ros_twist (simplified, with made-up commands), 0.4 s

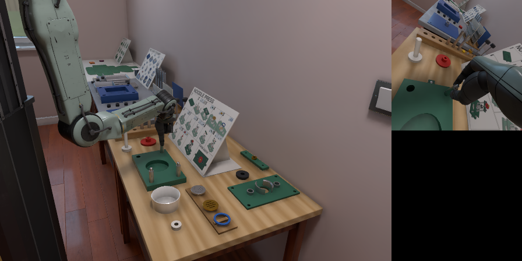R 309 409 844, -1 2 -100, 0 100 2, 4, tips 19 40 148, 21 71 150, 8 54 76, -13 51 68. Base. Camera 391 -726 1397, 6 91 -40, 100 -5 3

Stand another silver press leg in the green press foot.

twist: {linear: {x: -0.002, y: 0.002, z: -0.023}, angular: {x: 0.00, y: 0.00, z: 0.00}}
gripper: {position: 0.000}
thumb: {thumb_x: 0.000, thumb_y: 0.000, thumb_z: 0.000}
index: {index_x: 0.000, index_y: 0.000, index_z: 0.000}
middle: {middle_x: 0.000, middle_y: 0.000, middle_z: 0.000}
ring: {ring_x: 0.000, ring_y: 0.000, ring_z: 0.000}
cmd_vel: {linear: {x: 0.000, y: 0.000}, angular: {z: 0.000}}
